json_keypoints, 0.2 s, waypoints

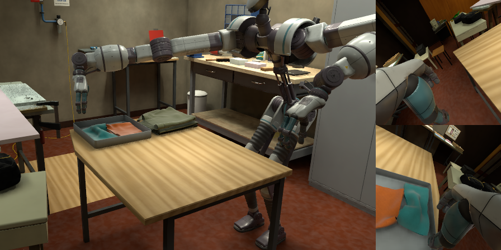R 960 -422 861, 0 0 -100, 43 90 1, 75, tips 21 10 153, 30 106 154, 6 106 154. L 542 606 935, 9 1 -100, -99 -10 -10, 80, tips 21 -8 153, 30 -108 155, 5 -108 155. Base. Camera 1519 1389 1372, -53 -79 -31, -83 55 3
{"right": {"points": [959.1, -422.5, 981.2, 939.0, -464.9, 861.0, 980.1, -379.1, 861.5], "thumb": [21.4, 10.3, 153.3], "index": [29.7, 105.7, 154.5], "middle": [6.0, 106.0, 154.1]}, "left": {"points": [530.4, 604.9, 1054.7, 492.4, 600.8, 930.5, 591.1, 610.6, 940.0], "thumb": [21.4, -8.1, 153.2], "index": [29.7, -108.1, 154.7], "middle": [5.3, -108.2, 154.6]}, "base": [0.0, 0.0, 0.000]}

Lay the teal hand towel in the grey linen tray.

{"right": {"points": [959.7, -421.2, 981.7, 939.5, -463.6, 861.5, 980.5, -378.0, 861.8], "thumb": [21.4, 10.1, 153.3], "index": [29.7, 105.1, 154.6], "middle": [6.0, 105.5, 154.1]}, "left": {"points": [530.6, 605.7, 1054.2, 492.4, 601.4, 930.0, 591.5, 611.3, 939.5], "thumb": [21.4, -7.9, 153.2], "index": [29.6, -108.4, 154.7], "middle": [5.4, -108.4, 154.7]}, "base": [0.1, 0.2, 0.000]}
